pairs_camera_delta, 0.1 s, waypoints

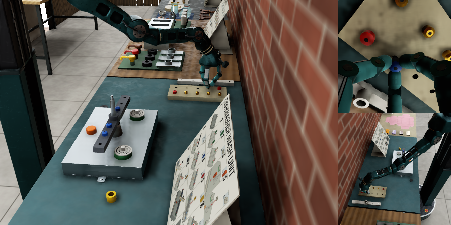R 181 -131 1578, 1 88 48, -99 8 -13, 13, tips 0 -14 152, 13 8 152, -13 7 152. Base. Camera 1504, 0 -87 -49

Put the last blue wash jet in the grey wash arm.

position x=+0 y=-1 z=-1 rotation rx=+0.2 ry=+0.7 rz=+0.3 grip=-12 thumb thumb_x=+0 thumb_y=+10 thumb_z=-5 index index_x=-13 index_y=-8 index_z=-7 middle middle_x=+12 middle_y=-7 middle_z=-7 | base forward=+0 left=+0 turn_left=+0.0
